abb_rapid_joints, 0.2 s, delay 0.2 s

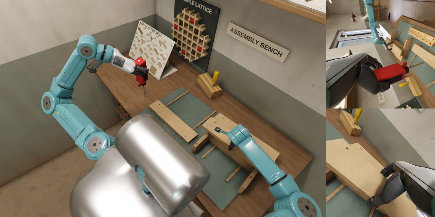R joints 87 24 -81 99 46 -87 76, 556 -70 146, 0 0 -100, 100 -5 0, 73, tips 15 1 125, 24 89 126, 6 89 125. L joints 119 96 -61 114 124 -76 -73, 379 382 451, 79 5 -62, -7 100 0, 36, tips 16 -21 124, 24 -72 126, 6 -71 125. Torso joints 314. Base. Camera -25 -134 959, 47 44 -77, 69 -73 0
T_ROB_R: MoveAbsJ [86.8,24.1,-81.2,99.1,45.9,-86.9,75.7], vmax, fine, tool0;
T_ROB_R: g_MoveTo 73.4;
T_ROB_R: Set_thumb [15.4,0.7,125.1];
T_ROB_R: Set_index [23.6,89.1,125.5];
T_ROB_R: Set_middle [6.2,89.2,125.2];
T_ROB_L: MoveAbsJ [118.9,95.6,-61.1,114.5,124.4,-76.2,-72.6], vmax, fine, tool0;
T_ROB_L: g_MoveTo 35.7;
T_ROB_L: Set_thumb [15.6,-21.1,123.8];
T_ROB_L: Set_index [23.6,-72.4,125.7];
T_ROB_L: Set_middle [6.5,-71.2,125.1];
Set_torso [314.3];
Set_base [0.0,0.0,0.0];

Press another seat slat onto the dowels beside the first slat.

T_ROB_R: MoveAbsJ [85.8,24.3,-81.6,99.1,44.8,-86.2,76.0], vmax, fine, tool0;
T_ROB_R: g_MoveTo 58.8;
T_ROB_R: Set_thumb [17.2,40.4,121.1];
T_ROB_R: Set_index [22.5,68.5,124.5];
T_ROB_R: Set_middle [5.6,68.6,121.4];
T_ROB_L: MoveAbsJ [119.0,95.6,-61.0,114.5,124.4,-76.3,-72.5], vmax, fine, tool0;
T_ROB_L: g_MoveTo 20.4;
T_ROB_L: Set_thumb [19.6,-57.0,111.1];
T_ROB_L: Set_index [21.4,-51.9,119.9];
T_ROB_L: Set_middle [5.6,-52.9,117.9];
Set_base [-0.1,0.0,0.0];
